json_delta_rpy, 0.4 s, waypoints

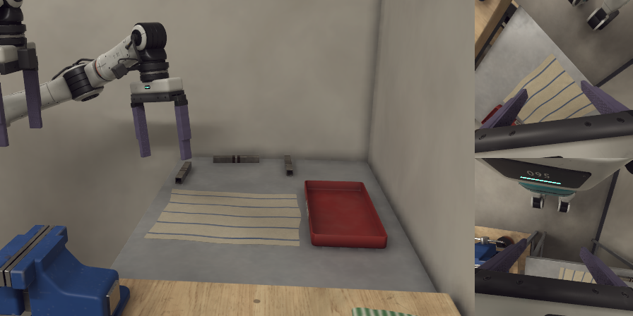R 300 55 261, 0 0 -100, 0 100 0, 128. L 551 214 173, 11 -10 -99, -80 58 -15, 128. Base. Camera 796 -863 505, -7 95 -30, 100 7 0

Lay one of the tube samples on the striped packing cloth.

{"right": {"position": {"x": -0.1, "y": 1.3, "z": 0.0}, "rotation": {"roll": 0.0, "pitch": 0.1, "yaw": 0.0}}, "left": {"position": {"x": -0.8, "y": 1.9, "z": 0.5}, "rotation": {"roll": -0.1, "pitch": 0.0, "yaw": 0.0}}, "base": {"forward": 17.3, "left": 1.4, "turn_left": 9.1}}
